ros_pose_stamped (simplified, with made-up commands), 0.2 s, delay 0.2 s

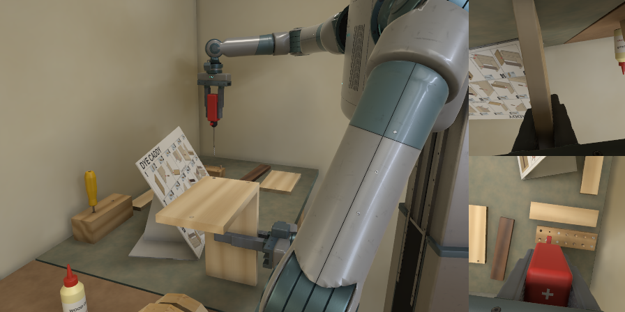R 512 -619 270, 1 2 -100, 95 -32 0, 42. L 404 61 120, 96 -27 -1, 27 96 1, 15. Base. Camera 318 789 538, 7 -95 -30, -100 -8 0
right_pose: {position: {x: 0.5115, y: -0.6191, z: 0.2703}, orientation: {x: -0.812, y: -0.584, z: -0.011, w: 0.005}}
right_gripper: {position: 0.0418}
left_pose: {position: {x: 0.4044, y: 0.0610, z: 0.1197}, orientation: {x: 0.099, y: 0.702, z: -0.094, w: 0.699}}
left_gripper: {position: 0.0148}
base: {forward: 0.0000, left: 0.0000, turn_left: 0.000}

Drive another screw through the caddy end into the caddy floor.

right_pose: {position: {x: 0.4842, y: -0.5044, z: 0.3253}, orientation: {x: -0.864, y: -0.503, z: -0.007, w: 0.006}}
right_gripper: {position: 0.0316}
left_pose: {position: {x: 0.4045, y: 0.0612, z: 0.1197}, orientation: {x: 0.101, y: 0.704, z: -0.092, w: 0.697}}
left_gripper: {position: 0.0002}
base: {forward: 0.0000, left: -0.0001, turn_left: 0.000}
